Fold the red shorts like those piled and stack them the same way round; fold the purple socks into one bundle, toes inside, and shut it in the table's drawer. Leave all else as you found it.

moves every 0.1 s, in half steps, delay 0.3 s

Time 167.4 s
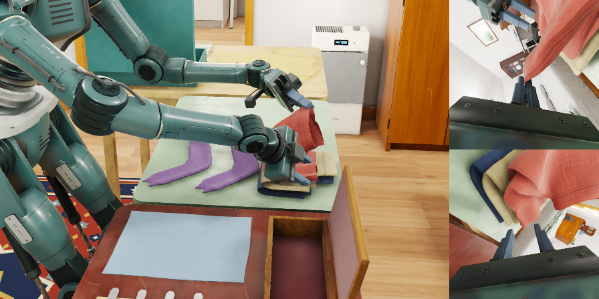C526 R546652538561563547513433573041e445593489 L550630582551509415550578538004e449623644

R504504500500502498500 L480490500499504490500
L490496499
L498498500500502498500
hold
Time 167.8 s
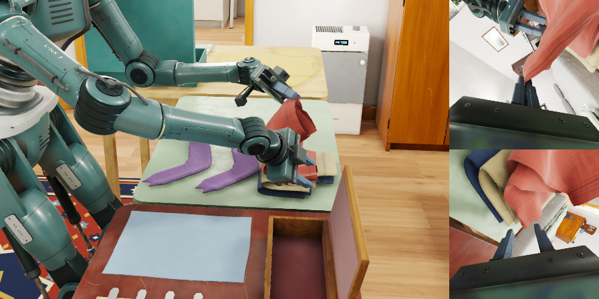C526 R548653538563563546513433573041e446594491 L543625583547501412563570535004e443626645

hold
hold
hold
hold
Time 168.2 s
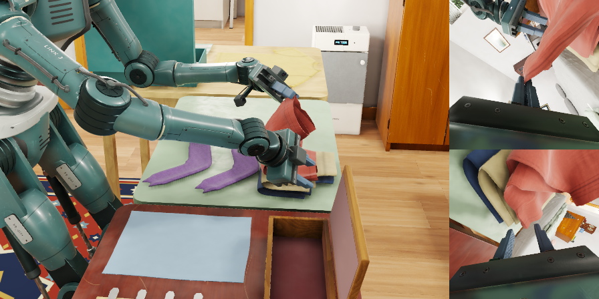C526 R548653538563563546514433573041e446594491 L542624583546501411564569534004e443627646

hold
R502500506
R503502514500500500494
R506504528
R509506533500500500496
R506506530
R504504520500500500492
R501506510
